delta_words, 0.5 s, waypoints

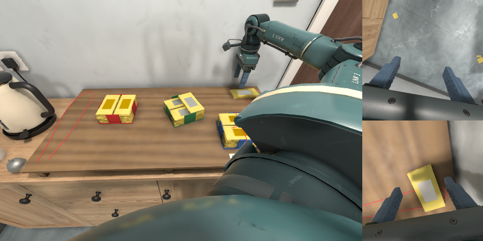R 253 342 594, -1 100 1, 1 -1 100, 76. L -436 240 -208, 0 100 0, 26 0 -97, 76. Base. Head -45 45. Camera 1282, 0 71 71, 100 0 0

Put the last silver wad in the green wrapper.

R down 62 near 2 ccw 8 close 3 L right 0 B500500500 E500500
